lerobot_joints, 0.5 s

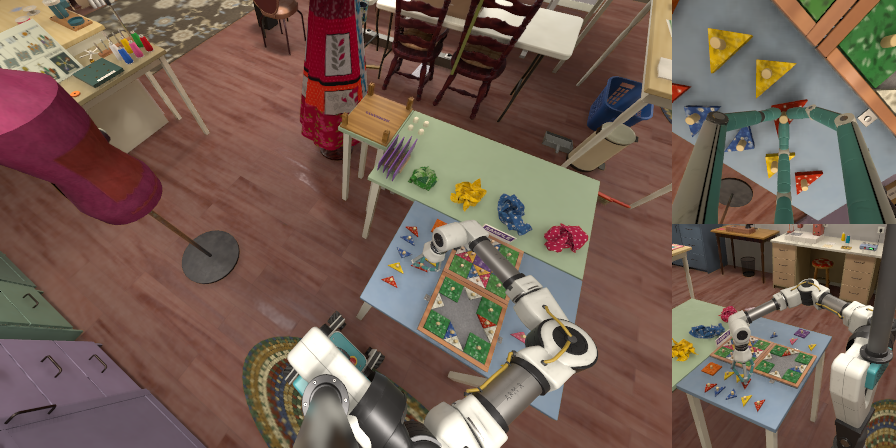R joints 96 21 -109 83 -86 73 38, 561 -4 29, 0 0 -100, -92 -39 0, 9, tips 0 -11 199, 9 5 199, -9 5 199. Torso joints 328. Base. Camera 90 38 1035, 33 32 -89, 68 -73 -1
{"j1.pos": 96.5, "j2.pos": 21.5, "j3.pos": -108.8, "j4.pos": 83.0, "j5.pos": -85.5, "j6.pos": 72.7, "j7.pos": 37.9, "grip.pos": 5, "thumb_x.pos": 0.0, "thumb_y.pos": -11.2, "thumb_z.pos": 198.9, "index_x.pos": 8.7, "index_y.pos": 5.2, "index_z.pos": 198.9, "middle_x.pos": -9.5, "middle_y.pos": 5.4, "middle_z.pos": 199.0, "t1.pos": 327.6, "forward.pos": 0.0, "left.pos": 0.0, "turn_left.pos": 0.0}

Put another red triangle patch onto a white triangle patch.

{"j1.pos": 100.5, "j2.pos": 31.5, "j3.pos": -107.3, "j4.pos": 93.7, "j5.pos": -85.3, "j6.pos": 75.8, "j7.pos": 22.2, "grip.pos": 0, "thumb_x.pos": 0.0, "thumb_y.pos": -7.9, "thumb_z.pos": 197.9, "index_x.pos": 2.7, "index_y.pos": 1.2, "index_z.pos": 196.9, "middle_x.pos": -3.5, "middle_y.pos": 1.4, "middle_z.pos": 197.0, "t1.pos": 327.6, "forward.pos": 0.1, "left.pos": 0.0, "turn_left.pos": 0.0}
